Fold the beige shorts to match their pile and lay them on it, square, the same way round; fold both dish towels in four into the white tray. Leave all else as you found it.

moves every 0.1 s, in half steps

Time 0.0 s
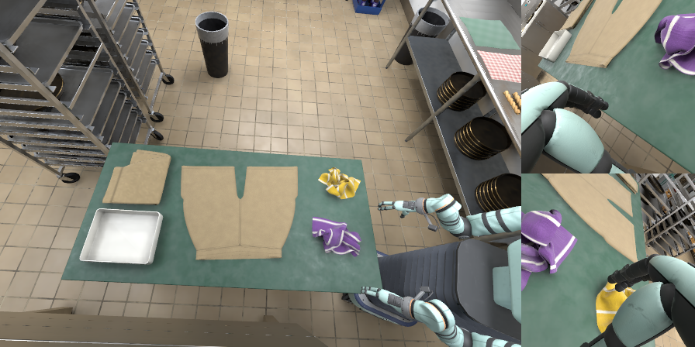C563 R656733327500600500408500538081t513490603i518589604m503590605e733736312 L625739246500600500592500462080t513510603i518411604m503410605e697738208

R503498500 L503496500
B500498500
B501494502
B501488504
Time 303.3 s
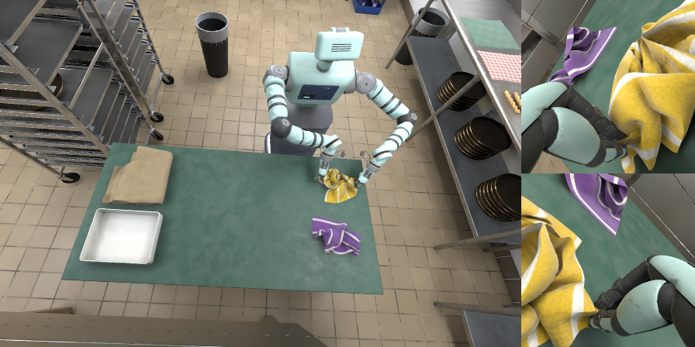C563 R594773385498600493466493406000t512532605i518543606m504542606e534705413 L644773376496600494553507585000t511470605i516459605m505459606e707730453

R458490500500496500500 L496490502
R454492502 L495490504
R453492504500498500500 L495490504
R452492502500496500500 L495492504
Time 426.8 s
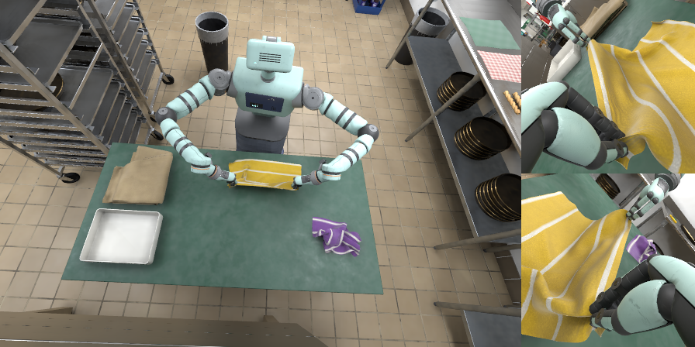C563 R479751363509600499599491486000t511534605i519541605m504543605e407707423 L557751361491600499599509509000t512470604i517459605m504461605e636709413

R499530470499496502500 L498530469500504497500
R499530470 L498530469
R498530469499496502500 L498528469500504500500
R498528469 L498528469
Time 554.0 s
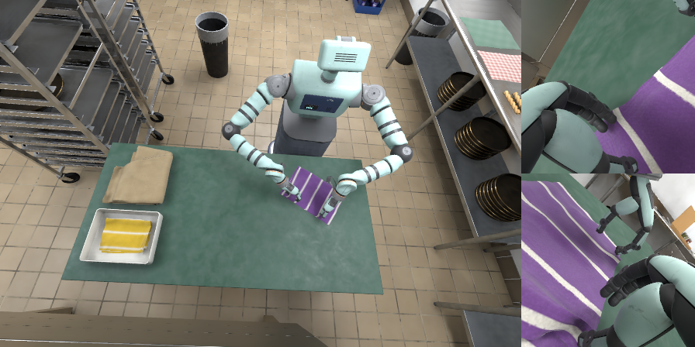C563 R558775358516598489581481444041t513512605i517566605m503566605e478731425 L597776341501600501552499585040t513487604i518434606m503434605e674716392

R500512503 L501514506
R502506501498500499500 L500508503
R502502501
L500500503
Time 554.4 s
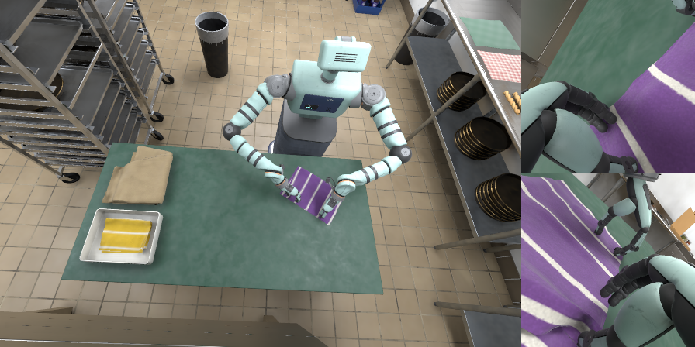C563 R558777358517598488581479445041t513512605i517566605m503566605e478733425 L597779341500600500553500585040t513487604i518434606m503434605e675718393

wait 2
Rt500501500
Li500500499
R499498504
R498498506498498499500
R495498507
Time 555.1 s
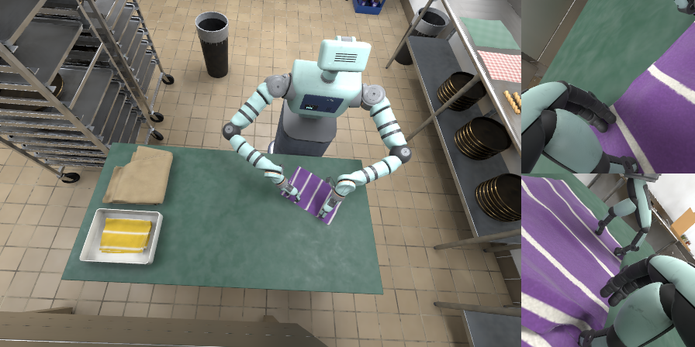C563 R557778358517598488581479446040t513514605i517566605m503566605e478733426 L597779341500600500553500585040t513487604i518434605m503434605e675718393

R495498507
R495498507
R494498505t499499500
R491496506 Lm501500500
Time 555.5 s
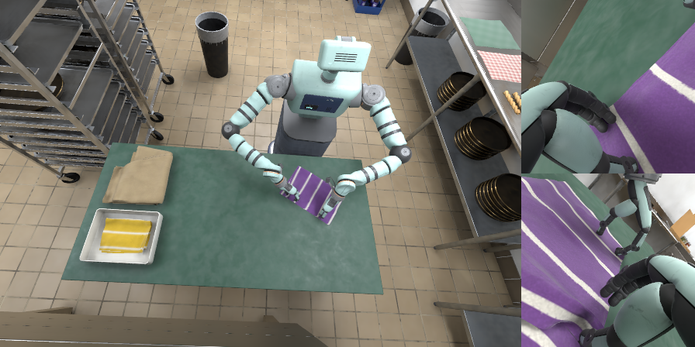C563 R556778359518598488581479446039t513515605i517566605m503566605e477732427 L597779341500600500553500585040t513487604i518434605m503434605e675718393

R491496506t499498500
R493498507
R494498508t500498500
R494498508
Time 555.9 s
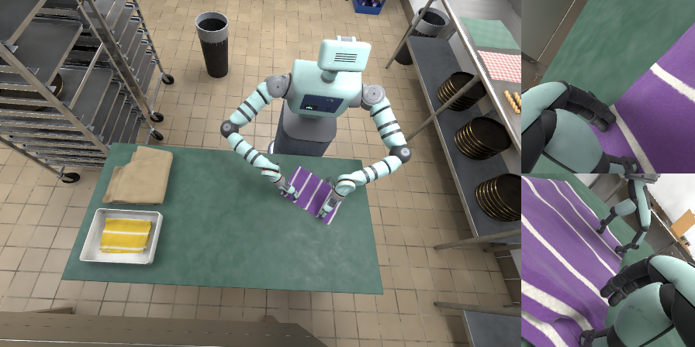C563 R554778360518598488581479446039t512514605i517566605m503566605e475732428 L597779341500600500553500585040t513487604i518434605m504434605e675718393

R493498507t500498500
R493498507e498506506 Lm499500500
R495498507t500498500
R497496505
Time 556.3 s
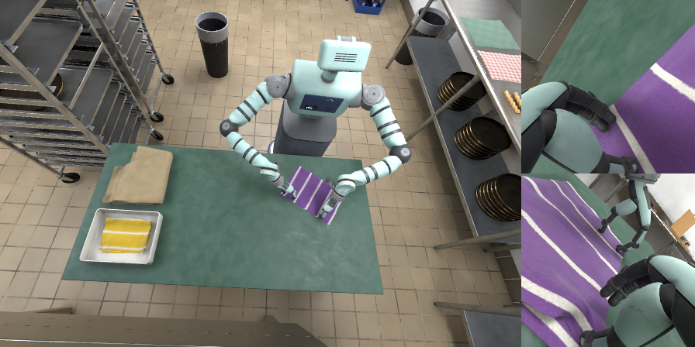C563 R553778362518598488581479446040t512514604i517566605m503566605e474732430 L597779341500600500553500585040t513487604i518434605m504434605e675718393

R497496505t501497500 L500498500
hold
R500498503 L500498503i500500501
hold
Rt500499500
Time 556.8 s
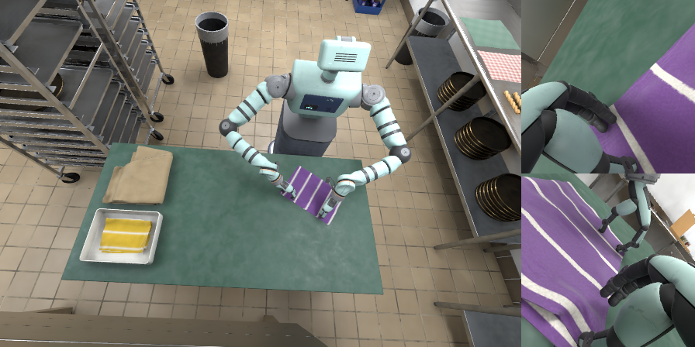C563 R552778362518598488581479446041t513512604i517566605m503566605e474732430 L597779341500600500553500585040t513487604i518434605m503434605e674718393

hold
R500496503t500498500i500502500m500502500 L502496501t500502500i500498500m500498500
R502482501502500501500 L502484501m500497500
R502468501 L500470503i500497500m500498500
R502458501500500503500 L500458503i500499500
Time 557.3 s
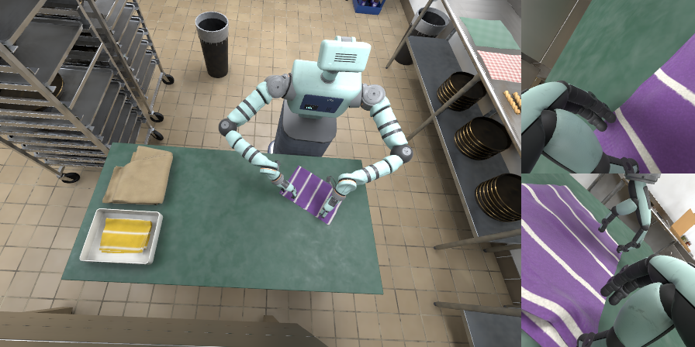C563 R552773362517598489581480446045t513510604i517567605m503567605e473730429 L597775341500600500553500585043t513488604i518432606m503432605e675716392

R502454501502500504500t500501500 L502454501
R503458500502500504500 L500458503e501472496
R503464500502502504500 L500464503500498503500
R503472500503504502500 L503472502500488503500
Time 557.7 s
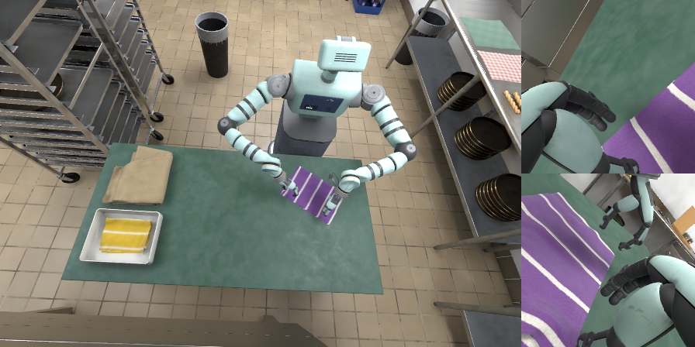C563 R552765361514599490581483444044t513511604i517568605m503567605e473725427 L597767341499600500551500586044t513489605i518432606m503432605e676710392

R505478496504506501500 L504478505500476503500
R505482493506508502500 L504480508500472503500
R507482490506510502500 L505480511500470503500
R510484490506510502500 L508480513499470504500
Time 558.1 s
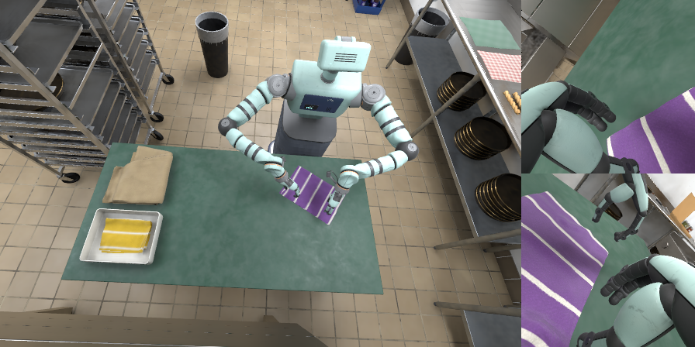C563 R553762360512599494578486439044t513511604i517568605m503567605e474722424 L598764342497600500534501594044t513489605i518432606m503432605e676709392

R512484487507510500500 L510480517499470504500
R513486482507510500500 L513482519500468503500
R515486479504510501500 L514484522500468503500
R517486476504510501500 L514486525500468503500
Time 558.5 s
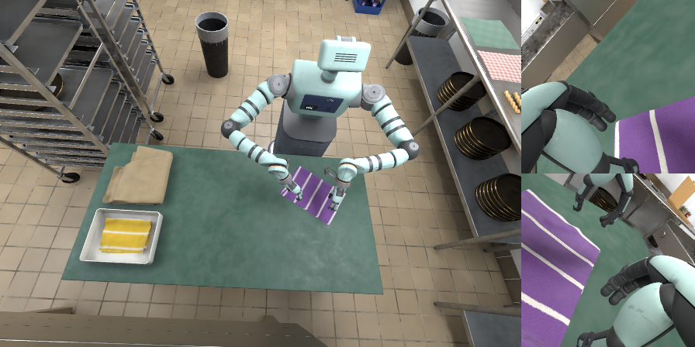C563 R556759355512599498573490432044t513511604i517568605m503567605e478720420 L600760347494600499507502600044t513489605i518432606m503432605e677707392

R519488474506510502500 L517488527500468503500
R519490474506508502500 L519488528499470504500
R520490472506508502500 L518490530499470504500
R521492471504508501500 L518492533500470503500
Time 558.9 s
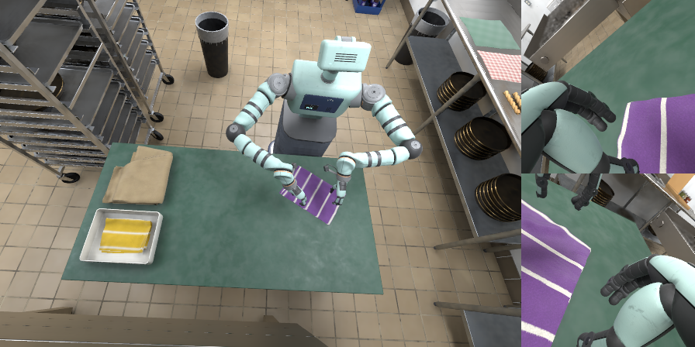C563 R561758348511599503568495427044t513511604i517568605m503567605e484718414 L604758353491600496484502599044t513489605i518432606m503432605e677705392

R519492470503508502500 L520492531500472503500
R518494471503508502500 L520492531500474503500
R520494472504508501500 L518494530502476501500
R520494472504508501500 L516496529502478501500
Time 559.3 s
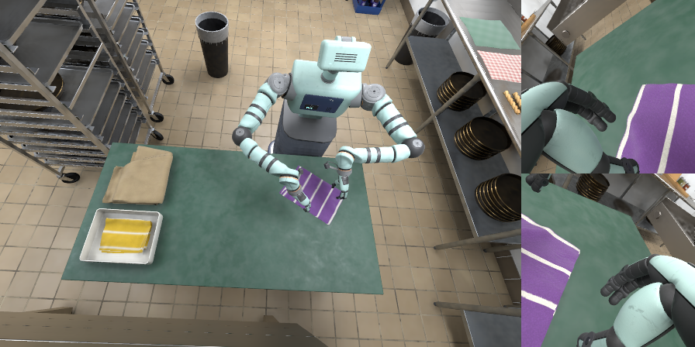C563 R565757342510599506564499423044t513511604i517568605m503567605e491717408 L608757359490599495465501594044t513489605i518432606m503432605e678702392

R517496476502506501500 L516496529500480503500
R515496479502506501500 L514496525500484503500
R511496481502506501500 L512496521502486501500
R507496490 L508496513
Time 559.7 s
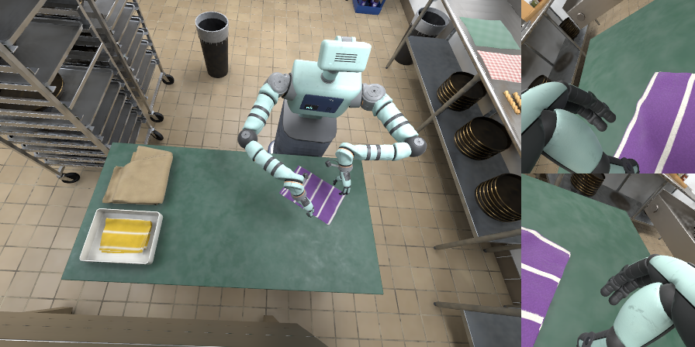C563 R568757337509599508561500421044t513511604i517568605m503567605e498716405 L611757364489599494454500589044t513489605i518432606m503432605e678699392

L503496507500498500500
hold
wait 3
L499498502
L496498502
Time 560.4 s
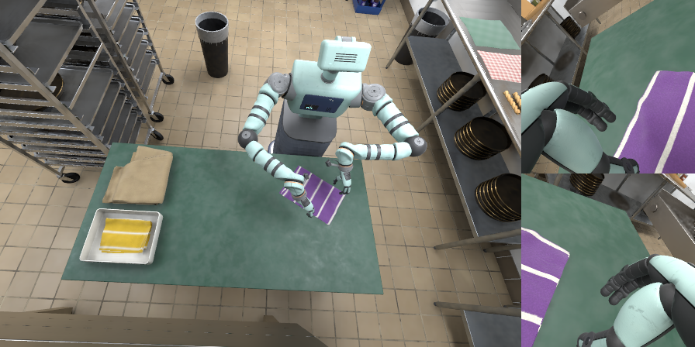C563 R568757337509599507561500421044t513511604i517568605m503567605e498716405 L612757364489599494454500589044t513489605i518432606m503432605e678699392

hold
hold
hold
B499497503
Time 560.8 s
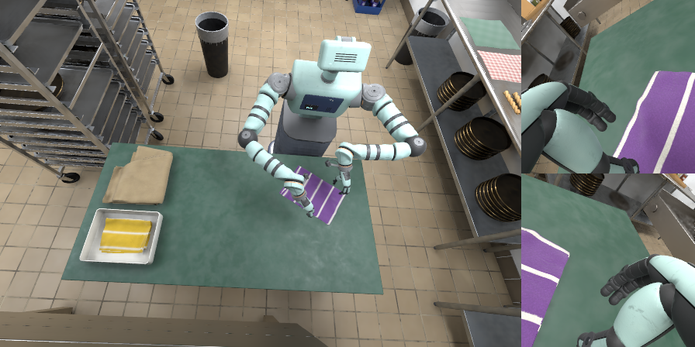C563 R568757337509599507561500421044t513511604i517568605m503567605e498716405 L611757364489599494454500589044t513489605i518432606m503432605e678699392

B498488511
B496476523
R492496504 B494464535
B492453545
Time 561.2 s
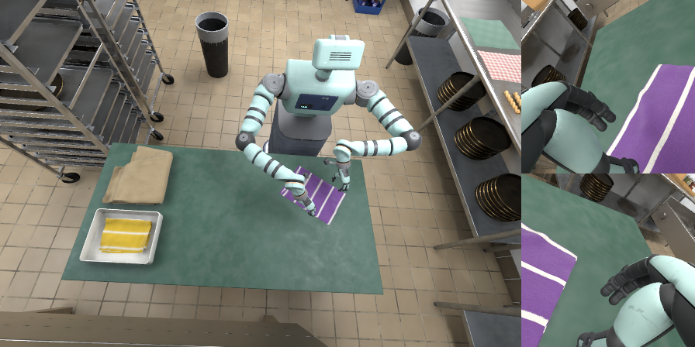C563 R569757338508599508567500426044t513511604i517568605m503567605e494716401 L610757369489599493447500584044t513489605i518432606m503432605e674699400

B492446552
B491441556
B491439558
B492440558
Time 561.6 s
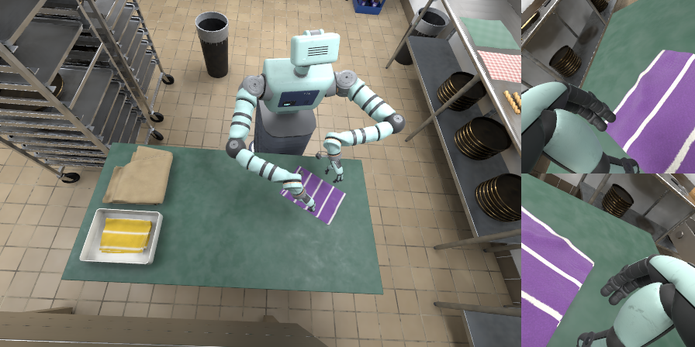C563 R569757343507599509579500439044t513511604i517568605m503567605e485716392 L603757380491599491433500574044t513489605i518432606m503432605e663699421

B492444554
B492451548
B494460539
B495471528
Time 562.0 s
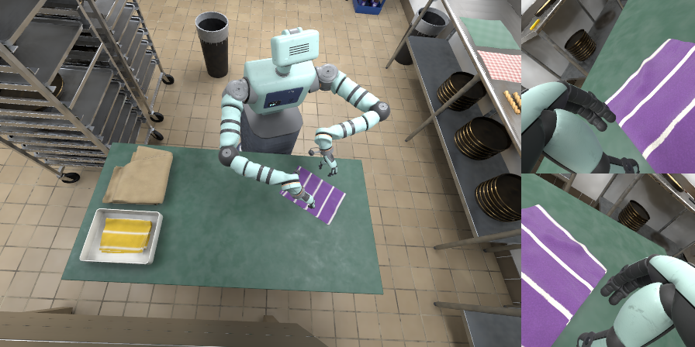C563 R568757345506599510587500450044t513511604i517568605m503567605e479716382 L597757387493599490423500564044t513489605i518432606m503432605e650699438

B497483516
hold
hold
hold
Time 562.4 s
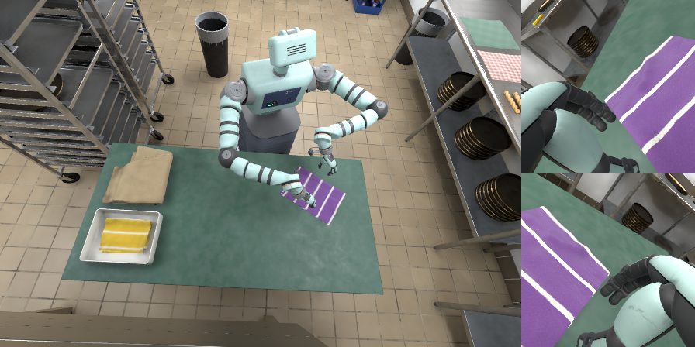C563 R569757346505599510587500452044t513511604i517568605m503567605e478716380 L598758388492599490422500563044t513489605i518432606m503432605e647699441

hold
hold
hold
hold
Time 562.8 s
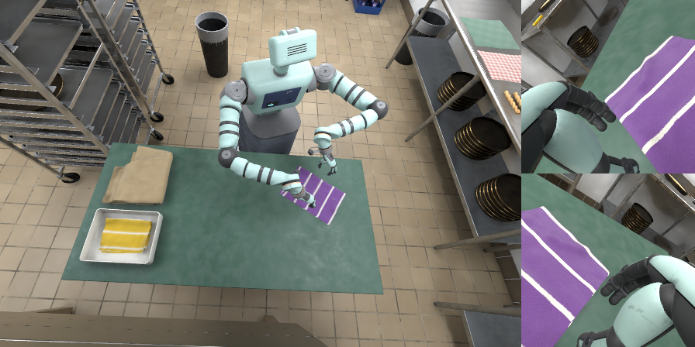C563 R568757346506599510587500451044t513511604i517568605m503567605e477716380 L597757388492599490422500563044t513489605i518432606m503432605e647699440

hold
R510506503 L503508495
R518518503 L505518489
R522528503 L506526485
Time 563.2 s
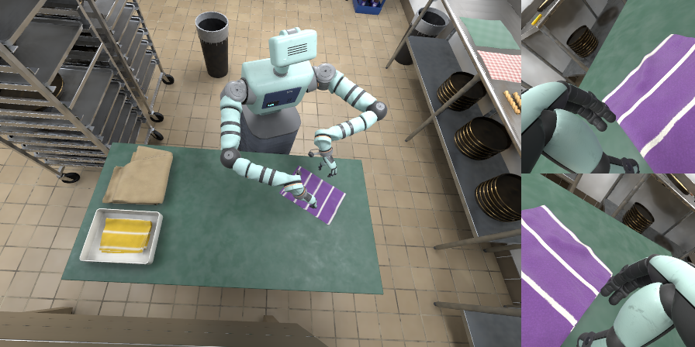C563 R571759346505599511587500452044t513511604i517568605m503567605e480717380 L598760386492599490422500563044t513489605i518432606m503432605e647701440

R524532505 L507532483
R521536505 L507538483
R517540507 L503540485
R513542509 L501540488
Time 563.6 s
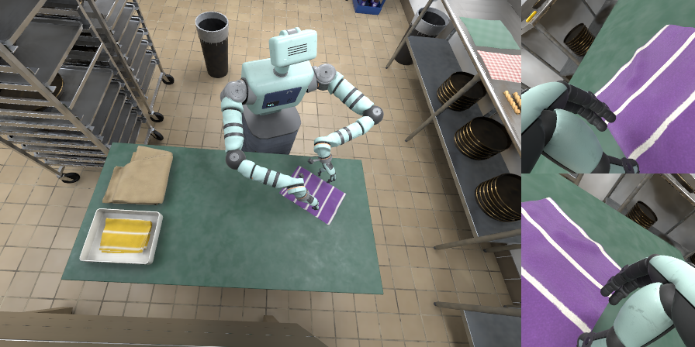C563 R576769347505599511587500452044t513511604i517568605m503567605e485722381 L599769382492599490422500563044t513489605i518432606m503432605e646708440

R510540507 L501540491
R505534506 L499536494
R501528506 L498528499
R499514504 L497514500
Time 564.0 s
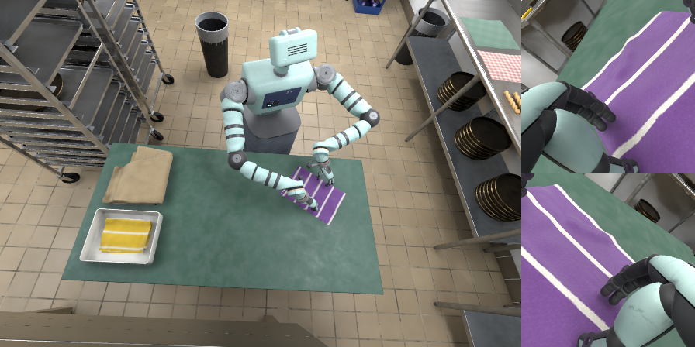C563 R577777347505599511587500452044t513511604i517568605m503567605e487727383 L600777381492599490422500563044t513489605i518432606m503432605e645713439

hold
R499496502
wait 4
R496496502
hold
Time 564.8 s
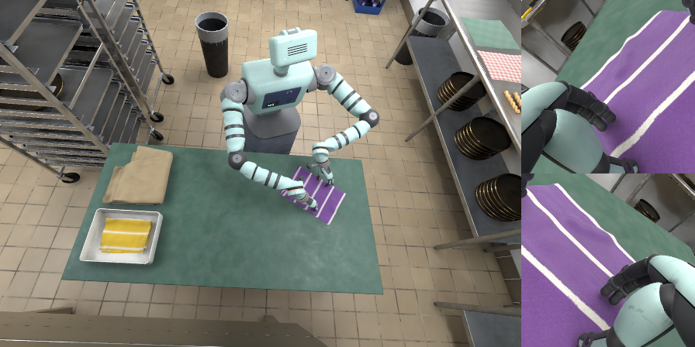C563 R577777347506599510587500452044t513511604i517568605m503567605e487727383 L600777380492599490422500563044t513489605i518432606m503432605e645714439

hold
hold
R500498503 L499498502
R500500503 L499500502
R499502502 L499502502
